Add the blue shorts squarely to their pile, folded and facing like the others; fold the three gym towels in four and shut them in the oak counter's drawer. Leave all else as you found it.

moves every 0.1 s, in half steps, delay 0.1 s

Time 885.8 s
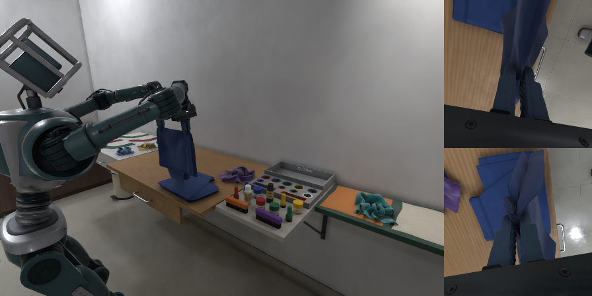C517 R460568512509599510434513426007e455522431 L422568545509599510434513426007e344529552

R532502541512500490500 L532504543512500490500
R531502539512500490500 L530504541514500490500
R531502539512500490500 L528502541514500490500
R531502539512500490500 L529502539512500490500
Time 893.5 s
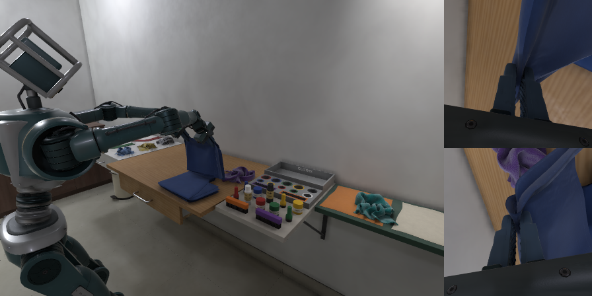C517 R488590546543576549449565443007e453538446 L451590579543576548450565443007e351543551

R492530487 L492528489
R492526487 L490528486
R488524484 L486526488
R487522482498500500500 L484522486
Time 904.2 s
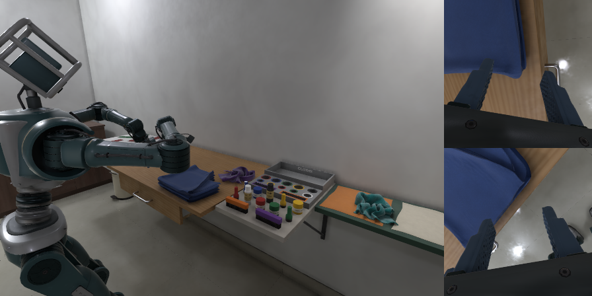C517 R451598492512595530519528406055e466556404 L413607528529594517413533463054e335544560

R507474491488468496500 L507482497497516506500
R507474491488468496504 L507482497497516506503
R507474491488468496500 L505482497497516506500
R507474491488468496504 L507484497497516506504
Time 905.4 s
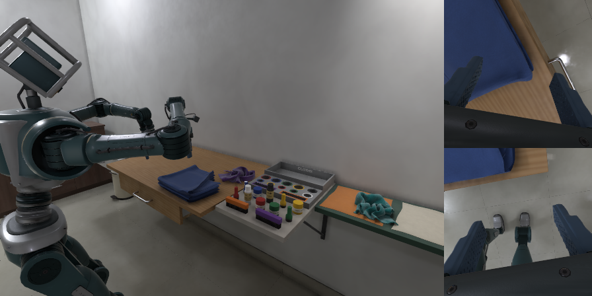C517 R457582486504599510579503439077e466546408 L416596525519598502402519495077e338539558

R505488495494480497500 L502492498497510504500
R502496498
hold
hold
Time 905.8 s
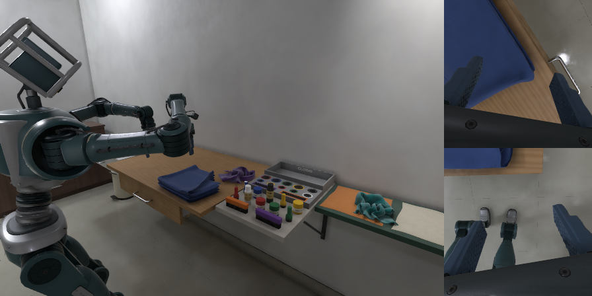C517 R458580485505600507586500450077e466545410 L417595525517599500401517501077e339539557

R505492497496486499503 L502496498502508502503
R507484491490472497505e497480504 L507490497502518502504
R509480491488466496500e497472506 L508488497502520502500
R509480491490466497500e495468503 L506488499502520502500
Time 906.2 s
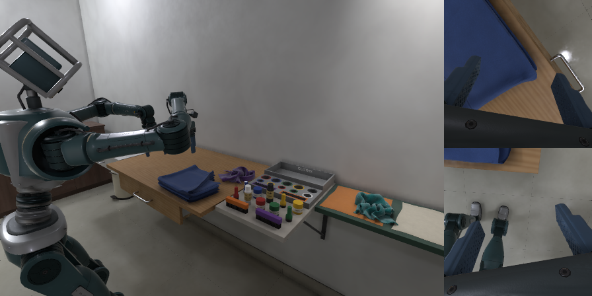C517 R459578484505600504592497462082e465543410 L418594525516599499402516509081e340539557

R511482492491466495500e494462499 L506488499502520502500
R512482490491468495505e494466501 L507488497502520502505
R509480491490468497500e493466503 L507486497502520502500
R509482491488466496500e492466501 L506490499501520504500
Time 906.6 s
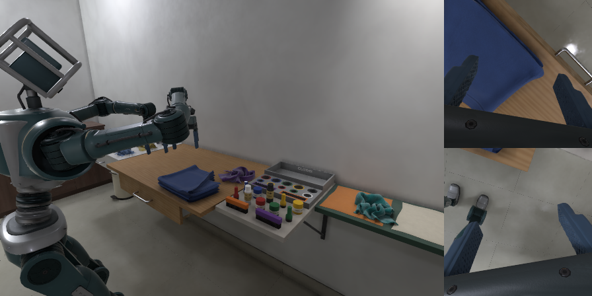C517 R461574482508600498599492486087e464536410 L419591524514599498404514524086e342538556

R511482492489466494500e493474503 L506490499501520504500
R511482492491466495504e493478503 L507490497502520502505
R511482492490466497500e492472501 L507490497504522503500
R511482492490468497503e490468501 L507490497504520503500
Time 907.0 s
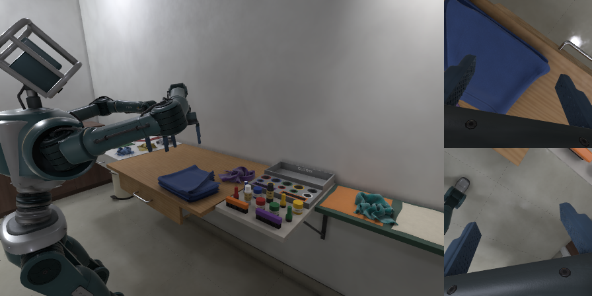C517 R464570480513599493598488513091e463530411 L420589524511599498408511539091e344537555

R511482494491468495500e490468501 L506490499502520502500
R511484494489466494500e490472499 L506490499501520504504
R511484492488466496500e492478499 L506490499501520504500
R511484492490466497505e492480497 L507492497502520502503
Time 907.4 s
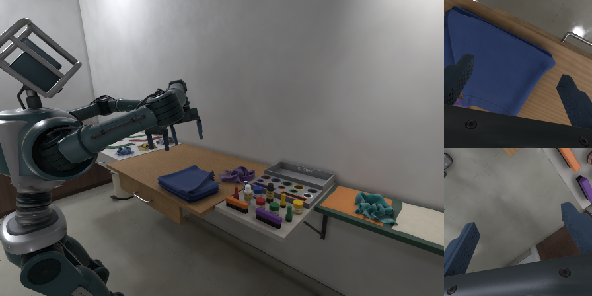C517 R466566479518598489592487538094e461523411 L422587523508600498415508552095e347536553

R511484492491466495500e492482497 L507492497502520502500
R511484494489466494500e492482497 L506492499502520502500
R513486494488466496500e492484497 L506492499502520502500
R513486494490468497504e493482495 L506492499502520502504
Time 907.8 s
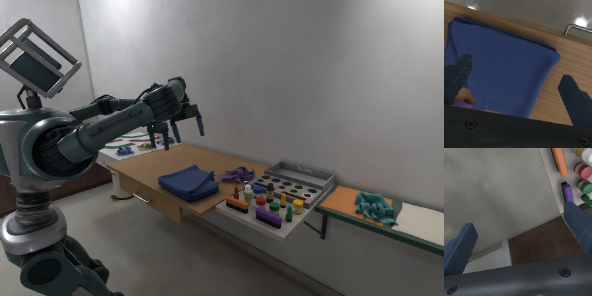C517 R468563477523596487580488558099e459519410 L423585523506600498423506563098e349535551

R511486494491468495500e493486493 L507492497501520504500
R511486492491466495500 L507492497501522504503
R511488494488466496500 L506494499502522502500
R511488494488466496505e495488493 L506492499502520502500
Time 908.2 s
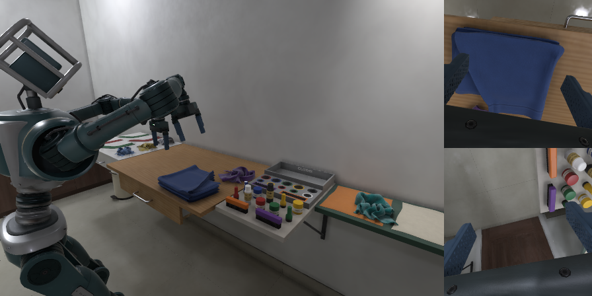C517 R471560475531594487560492579103e458517409 L424583522503600499435503576105e352535550

R511488494491466495500e494486489 L506494499502520502500
R511488494491468495500 L507494497502520502505
R513490494490468497500 L506496499502520502500
R511490496490468497500 L506496499501518504500
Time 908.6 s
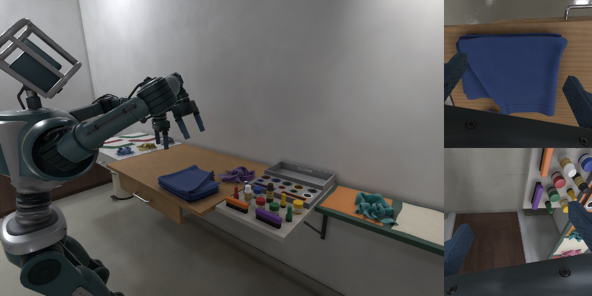C517 R473557474537592488538497592108e457515407 L426582522502600500448501585110e354534548

R507494497494480497500 L504498501502512502500
hold
hold
hold
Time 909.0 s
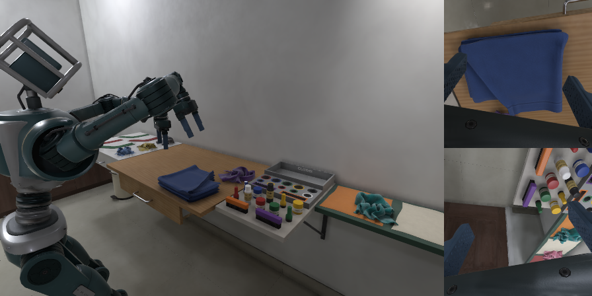C517 R475556473539591489527500596108e457515405 L426582522500600500454500589110e355534547

hold
B501500500
B507500501
L500500500 B518499502
B532498503
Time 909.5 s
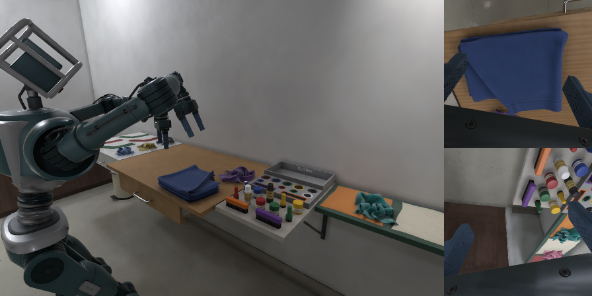C517 R476556475540591490527499596108e458515406 L427581523501600501454500589110e356534547

B544498504
B553498505
B559498506
B563497506
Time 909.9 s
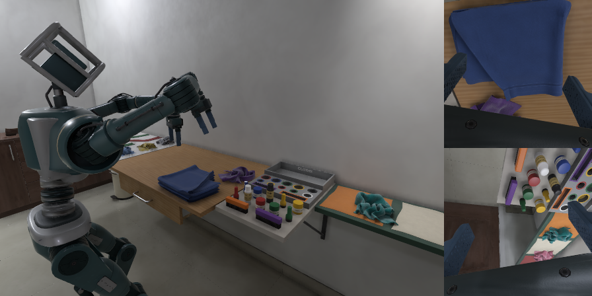C517 R490556490540591490526500597108e471515419 L441582538501600501453500588110e368534559

B563497506
B560497506
B554498505
B545498504
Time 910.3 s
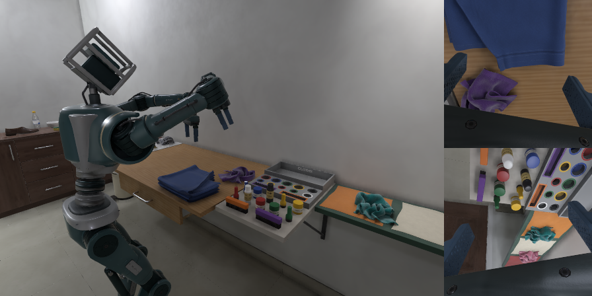C517 R510556511540591490524500597108e492515439 L460582557500600500451500587110e386534578

B534498504
B523499503
hold
hold
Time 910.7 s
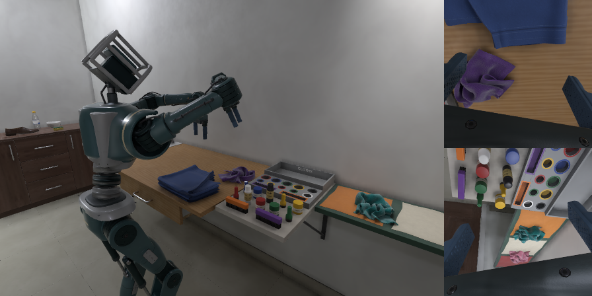C517 R519557521540591491523500597108e504515452 L469582568500600500450500587110e396534589

hold
hold
hold
hold
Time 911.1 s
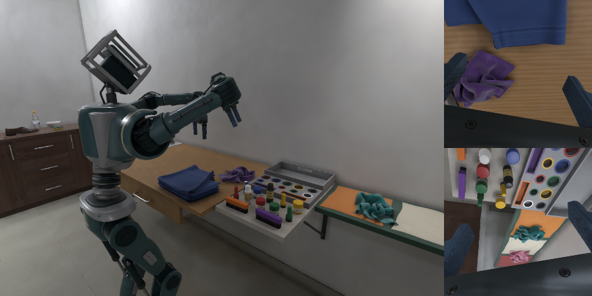C517 R518556521540591491523500597108e504515452 L468582567500600500450500587110e396534589

hold
hold
hold
R489510517504504503500 L470500512500502500500
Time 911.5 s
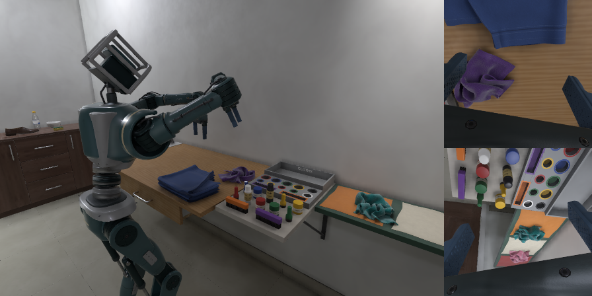C517 R518556521540591491523500597108e504515452 L468582567500600500450500587110e396534589

R479520533509508505496 L440500522
R474526541511510508500 L429500528500504500500
R476526539511508508493 L431500526
R478528537511508508500 L436500523498504502500
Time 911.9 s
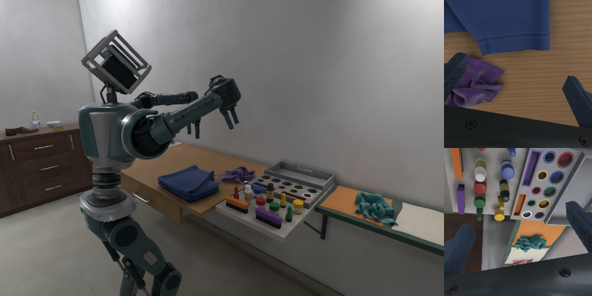C517 R514560528536593494529495596101e504516456 L456582572501600501452500588110e387534595

R478528539511510508497 L436500523498504502500
R478528539511510508500 L438502523
R480530540511508508497 L440502523500504500500
R482532538513508506500 L444500522
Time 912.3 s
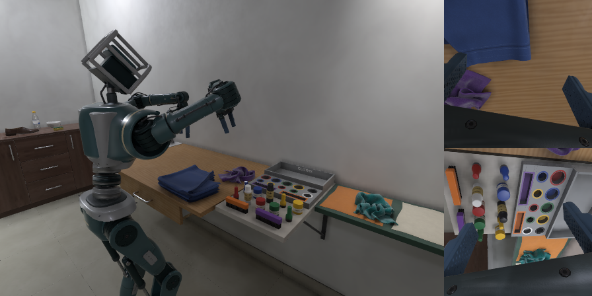C517 R510567536530595500536489593095e504518462 L443582577501600500454500589110e373536601

R484532538511508506496 L448500521500504502500
R485534536511508508500 L455500520
R484534538511510508497 L459500520500504502500
R487534536511510508500e499512520 L463500519500504500500
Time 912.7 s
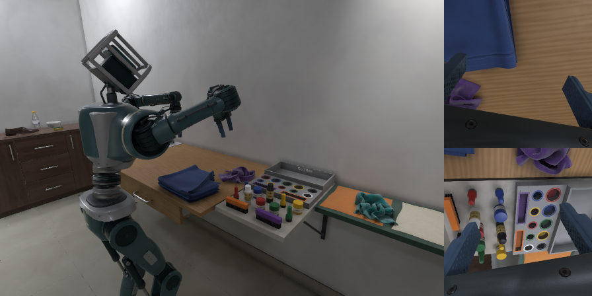C517 R506574544525597506542483589088e505522466 L432582582500600500457500590110e361537603

R489534537511508506496 L467500519500504500500e461498502
R491536535510508503500 L471500520500504500500
R491536535510506501497 L473500518500504502500
R491538535508506499500 L475500517500504502500
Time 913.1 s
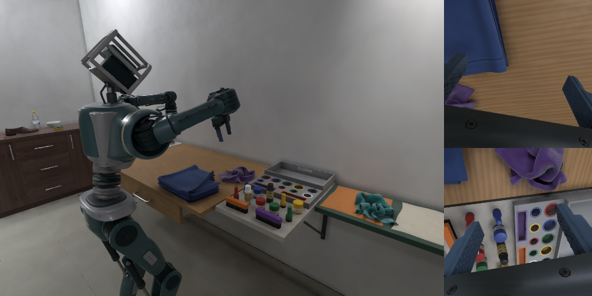C517 R504581552523597512549478585081e504524471 L425582586500600500460500592110e353537604

R493540535506506499496 L475500517500504500500
R493542535506506499500 L475500517500504500500
R495540536508506499496 L475500517500504500500
R495542534508504499500 L477500517500506500500
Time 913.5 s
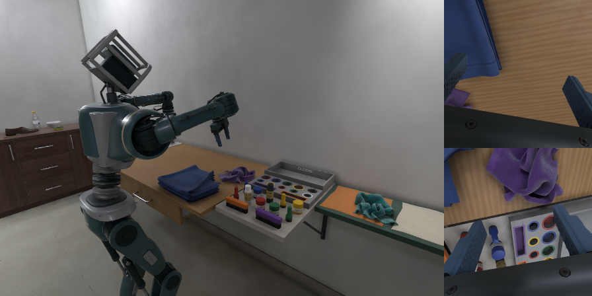C517 R502590560524596516552474581073e504529478 L420582590500600500462500593110e347539604

R497544534508506499496 L478500515
R497546536508506499500 L480500515500504500500
R497546536508506499497 L480500515500504500500
R497546534506506499500 L480500513500506500500
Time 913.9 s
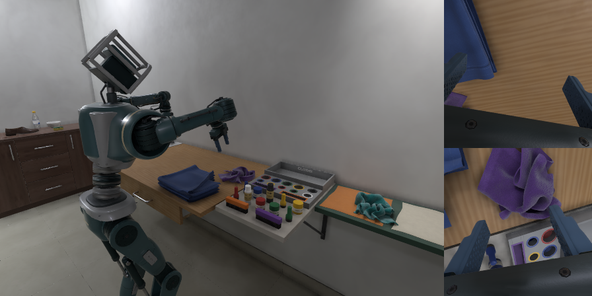C517 R501600567525595520556469577066e502534483 L415582593500600500466500594110e342540604

R497548534506506499496 L482500512
R499550534508506499500 L484500512500504500500
R501550535508506499496 L486500510500504500500
R501550535508504499500 L489500508500506500500
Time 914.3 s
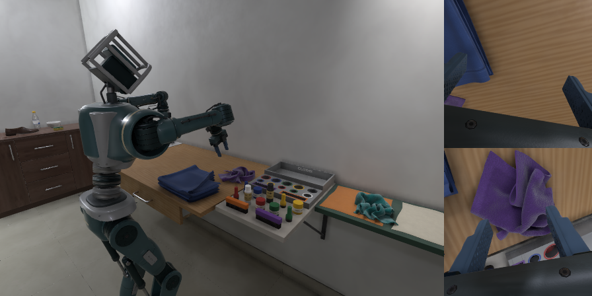C517 R501611575527593524559465573058e500540490 L411582596500600500469500595110e337541603

R501552535508504499496 L489500508
R503554535508506499500 L491500507500504500500
R503554535506506499496 L493500505500504500500
R505554533506506499500 L495500503500506500500
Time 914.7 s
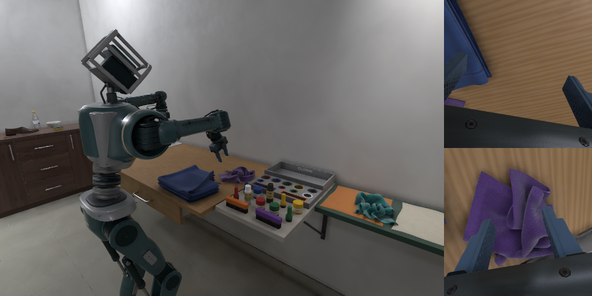C517 R502622582528592528562461568050e497548496 L409582597500600500472500596110e335541603

R506552529508506499500 L496500501
R503532519 L498500500500502500500
L500500500
hold
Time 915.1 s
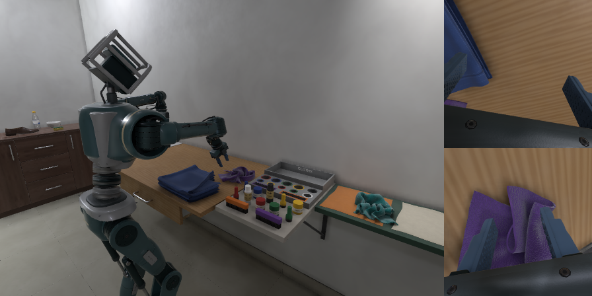C517 R502631588530591530564458565050e493556501 L408582598500600500475500597110e334542602

R500500500
R502502502500500500497
R501510510502500498500
R501518520505500495500
R503524523505500495500
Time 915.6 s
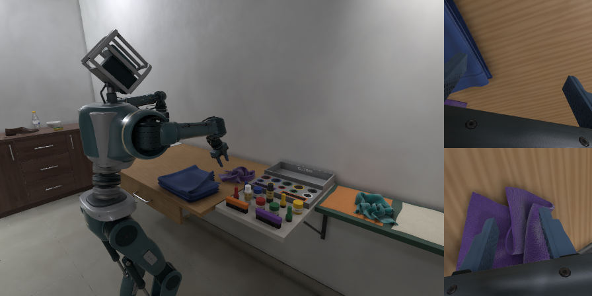C517 R503631588530590531563457564047e492556501 L408582598500600500475500597110e334542602

R503524521505500495495
R504522517507500495500
R503520510505500495500
R503520508503500496500
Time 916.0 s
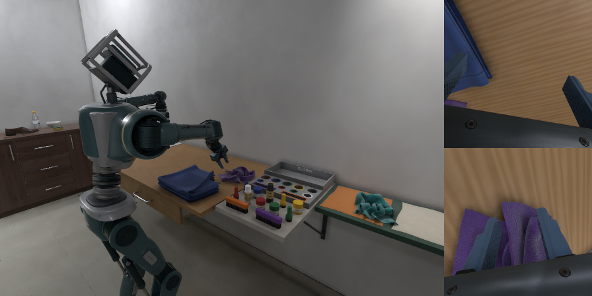C517 R503636593533588534562453563042e488561505 L408582598500600500475500597110e334542602

R501520506
R504518503
R502518502
R502516502
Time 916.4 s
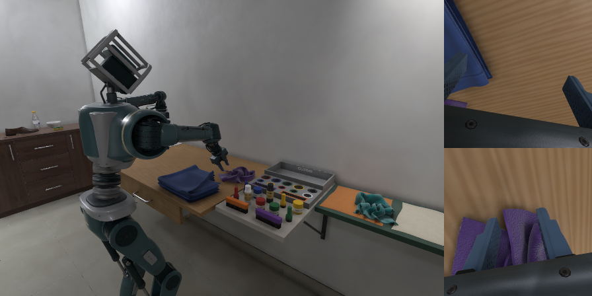C517 R504641594535587535561450562042e486564506 L408582598500600500475500597110e334542602

R500516502
hold
hold
hold
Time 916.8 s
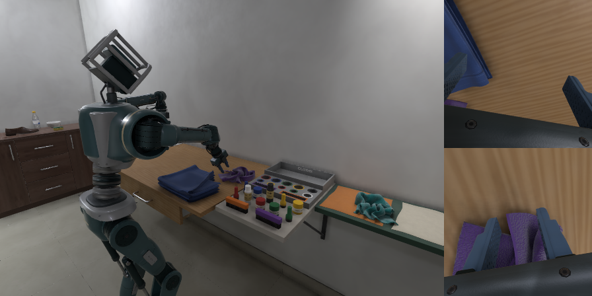C517 R504644595535587535561450562042e485566507 L408582598500600500475500597110e334542602

R506502499502500500494
R510504499502500500488
R512504500
R508502501500500498492
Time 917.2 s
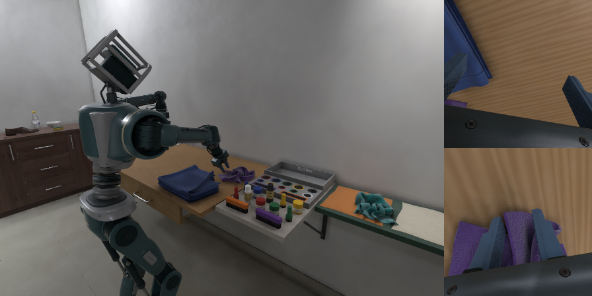C517 R505644594535586536561450561030e485566506 L408582598500600500475500597110e334542602

R504504501
R504506503500500500494
R504506503
R502504502500500500494
